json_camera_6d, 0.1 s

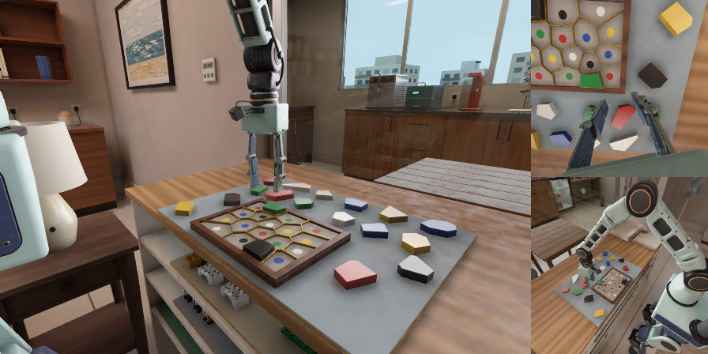R 1 10 668, 2 96 29, -87 -13 49, 54. Base. Camera 271, -2 -96 -29
{"arm": {"position": [0.001, 0.010, 0.668], "rotation": [-0.501, 0.258, -0.826, -0.865, -0.127, 0.485], "gripper": 0.054}, "base": [0.000, 0.000, 0.000]}

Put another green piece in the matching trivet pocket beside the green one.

{"arm": {"position": [-0.011, -0.001, 0.710], "rotation": [-0.494, 0.260, -0.830, -0.869, -0.125, 0.478], "gripper": 0.054}, "base": [0.000, 0.000, 0.000]}
